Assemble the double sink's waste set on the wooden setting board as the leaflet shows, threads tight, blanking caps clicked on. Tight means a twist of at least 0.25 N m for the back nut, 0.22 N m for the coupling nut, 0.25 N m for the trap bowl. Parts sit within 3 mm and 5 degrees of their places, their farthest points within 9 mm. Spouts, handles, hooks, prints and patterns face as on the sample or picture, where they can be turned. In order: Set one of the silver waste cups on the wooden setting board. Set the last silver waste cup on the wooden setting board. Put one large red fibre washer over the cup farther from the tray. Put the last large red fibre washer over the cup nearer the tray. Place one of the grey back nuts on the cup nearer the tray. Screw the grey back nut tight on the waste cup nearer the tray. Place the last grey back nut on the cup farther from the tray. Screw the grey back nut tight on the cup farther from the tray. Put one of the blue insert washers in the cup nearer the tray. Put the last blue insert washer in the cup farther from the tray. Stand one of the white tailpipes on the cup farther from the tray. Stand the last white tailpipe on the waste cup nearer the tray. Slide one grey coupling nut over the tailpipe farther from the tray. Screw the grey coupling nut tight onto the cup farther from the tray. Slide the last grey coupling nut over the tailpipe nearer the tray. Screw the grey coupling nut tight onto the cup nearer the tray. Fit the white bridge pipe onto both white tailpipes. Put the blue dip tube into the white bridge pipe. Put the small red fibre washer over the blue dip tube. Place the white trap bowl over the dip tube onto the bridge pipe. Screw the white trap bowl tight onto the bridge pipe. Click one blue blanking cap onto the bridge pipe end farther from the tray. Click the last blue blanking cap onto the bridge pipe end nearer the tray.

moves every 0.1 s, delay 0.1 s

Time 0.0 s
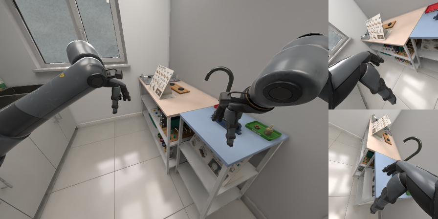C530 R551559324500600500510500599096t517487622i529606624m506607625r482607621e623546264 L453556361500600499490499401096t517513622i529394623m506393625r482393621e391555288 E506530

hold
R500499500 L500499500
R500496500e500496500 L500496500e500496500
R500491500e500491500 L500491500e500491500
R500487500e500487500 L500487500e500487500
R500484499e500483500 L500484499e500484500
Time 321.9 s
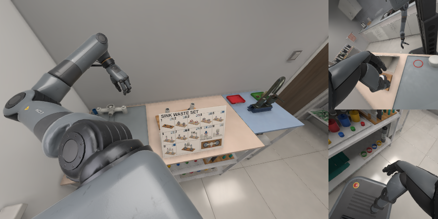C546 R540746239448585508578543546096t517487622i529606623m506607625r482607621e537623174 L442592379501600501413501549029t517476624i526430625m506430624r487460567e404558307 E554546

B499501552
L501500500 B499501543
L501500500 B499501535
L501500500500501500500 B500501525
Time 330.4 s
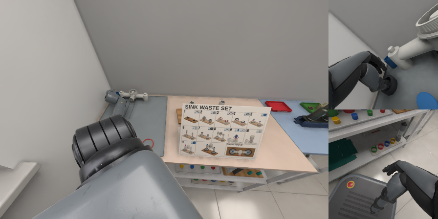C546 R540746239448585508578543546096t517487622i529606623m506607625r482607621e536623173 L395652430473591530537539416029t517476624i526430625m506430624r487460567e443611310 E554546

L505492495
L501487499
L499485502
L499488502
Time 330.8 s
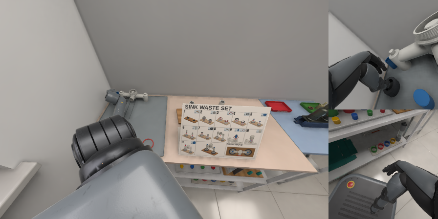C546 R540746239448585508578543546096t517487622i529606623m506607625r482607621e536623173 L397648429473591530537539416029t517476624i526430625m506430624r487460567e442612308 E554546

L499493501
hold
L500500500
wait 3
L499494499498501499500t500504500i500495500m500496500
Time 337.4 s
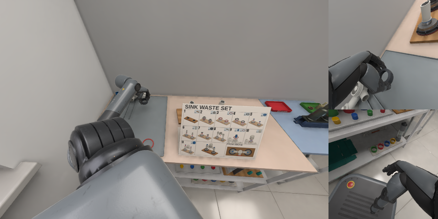C546 R540746239448585508578543546096t517487622i529606623m506607625r482607621e536623173 L471627397499600501438500422040t516482623i526426625m506425625r486458556e426604300 E554546

L552489489499517499500t506456483m500524491
L553489491499517500500t506454482i498525493
L552489493500517500500
L552488494500517499500
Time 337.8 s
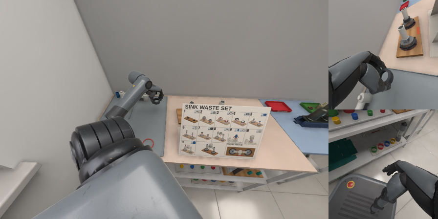C546 R540746239448585508578543546096t517487622i529606623m506607625r482607621e536623173 L494622393500600500420500440040t517482623i526426625m506425625r486458556e430603309 E554546

L553488495500517499500
L553489496500517500500t505456483i498524493
L552489496500517500500
L552488496500517499500t505457484m500523491
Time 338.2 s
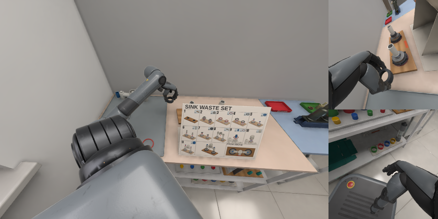C546 R540746239448585508578543546096t517487622i529606623m506607625r482607621e536623173 L517617392500600500407500462040t516482623i526426625m506425625r486458556e439600323 E554546

L552488495500517499500
L552488495501517499500
L549490496501516500500t505458485i498523494
L544493497500514500500t506456483i498524493m500524491
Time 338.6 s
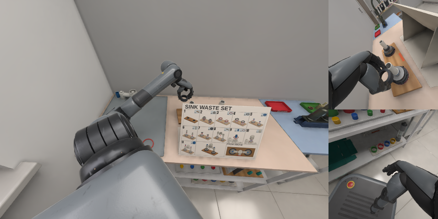C546 R540746239448585508578543546096t517487622i529606623m506607625r482607621e536623173 L539613390500600501401500487040t516482623i526426625m506425625r486458556e452595335 E554546

L533500497500511499500t506454482i498525493m500525490
L519510498500507499500
L508513499
L502508500t506455483i498524493m500524491
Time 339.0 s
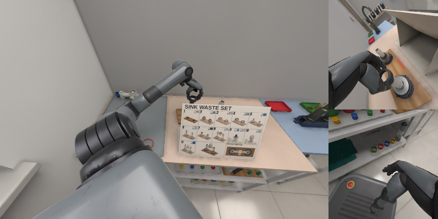C546 R540746239448585508578543546096t517487622i529606623m506607625r482607621e536623173 L549615389500600500400500498040t516482623i526426625m506425625r486458556e460595338 E554546

L500504500
Lt505457484m500523491
L500501500
Li498523494
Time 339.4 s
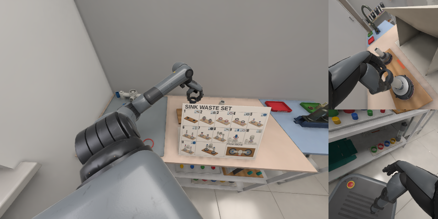C546 R540746239448585508578543546096t517487622i529606623m506607625r482607621e536623173 L549617389500600500400500498040t516482623i526426625m506425625r486458556e460595338 E554546

Lt506456483i498524493m500524490
Lt506454482i498525493m500525490
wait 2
Lt506456483i498524493m500524491
hold
L502498499501501500500t505457484i498523494m500523491e493490505
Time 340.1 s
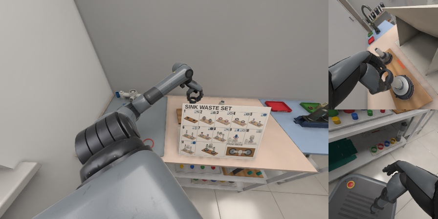C546 R540746239448585508578543546096t517487622i529606623m506607625r482607621e536623173 L549617389500600500400500498040t517482623i526426625m506426625r486458556e460595338 E554546

L504497499501502499500t506455483i498524493m500524491e485478511
Le481471513
L500501499500500500500e482469512
L498502499499499500500e484471509
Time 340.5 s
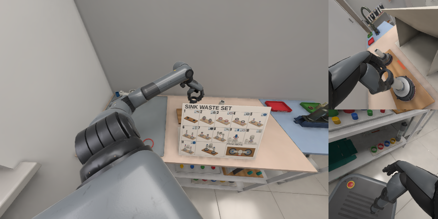C546 R540746239448585508578543546096t517487622i529606623m506607625r482607621e536623172 L550616389501600501400501499040t517482624i526426625m506426625r486458556e453584343 E554546

L497502500499499500500t505457484m500523491e489479505
Le495490502
L499501500t505456483
Lt505454482i498525493m500525490
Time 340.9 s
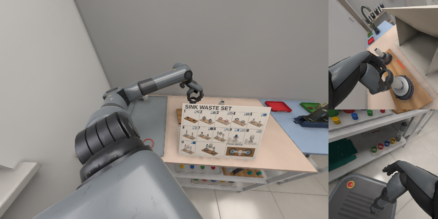C546 R540746239448585508578543546096t517487622i529606623m506607625r482607621e536623173 L549617389501600500400501498040t517482623i526426625m506426625r486458556e450578344 E554546

hold
hold
L499501500t506455483i498524493m500524490
L498502500499500500500
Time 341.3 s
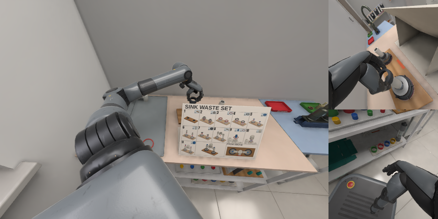C546 R540746239448585508578543546096t517487622i529606623m506607625r482607621e536623173 L549617389501600500400501498040t516482623i526426625m506425625r486458556e450578344 E554546

L497504501t506457484i498523494m500523491
L497505501499500500500
L498505500
L499505500t506455482i498524493m500524490
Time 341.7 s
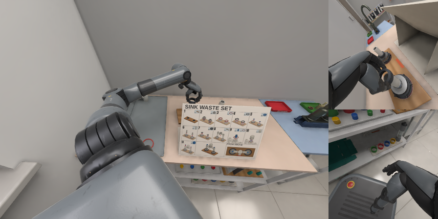C546 R540746239448585508578543546096t517487622i529606623m506607625r482607621e536623173 L548619389501600499400501498040t517482623i526426625m506426625r486458556e449579343 E554546

L500505500
L500505500
L500505500
L500506500
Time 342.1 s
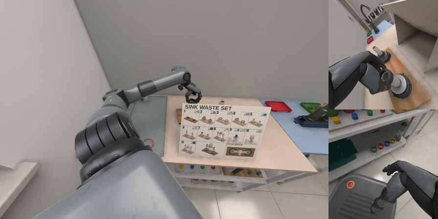C546 R540746239448585508578543546096t517487622i529606623m506607625r482607621e536623173 L548621389501600499400501498040t517482623i526426625m506426624r486458556e449580343 E554546

L500506500
L499505500
L499505500
L500505500
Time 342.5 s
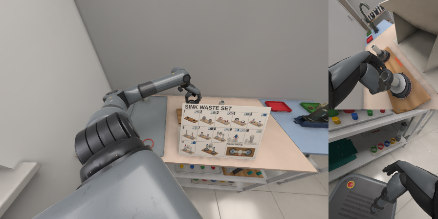C546 R540746239448585508578543546096t517487622i529606623m506607625r482607621e536623173 L547624389501600499400501498040t517482623i526426625m506426624r486458556e449581343 E554546

L500504500
L500500500t505454482i498525493m500525490 B500500500
hold
hold
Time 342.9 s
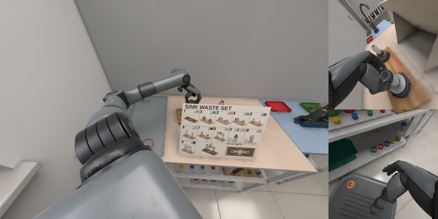C546 R540746239448585508578543546096t517487622i529606623m506607625r482607621e536623173 L547624390501600499400501498040t517483624i526426625m506426624r486458556e449581343 E554546

hold
hold
hold
L501498500t506455483i498524493m500524491
L501496500t505456484i498523494m500523491
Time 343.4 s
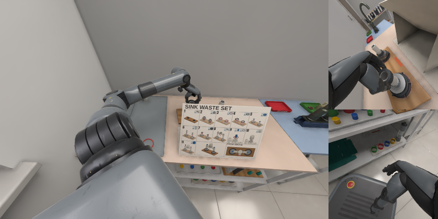C546 R540746239448585508578543546096t517487622i529606623m506607625r482607621e536623173 L547624390501600499400501498040t516483623i526426625m506426624r486458556e450581343 E554546

L500496500
L500497500t505458485i498522494
hold
Lm500522492
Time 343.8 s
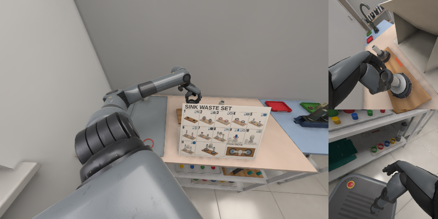C546 R540746239448585508578543546096t517487622i529606623m506607625r482607621e536623173 L548622389501600499400501498040t516483624i526426625m506426624r486458556e450580343 E554546

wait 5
L499500499t505459486
hold
hold
hold
